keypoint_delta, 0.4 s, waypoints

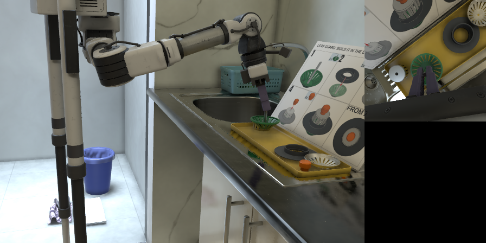R 242 242 1027, 32 95 -5, -13 -1 -99, 7. Base. Camera 1196, 1 28 96, 100 -4 0

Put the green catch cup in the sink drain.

R498480577499500495501500508 B500500500
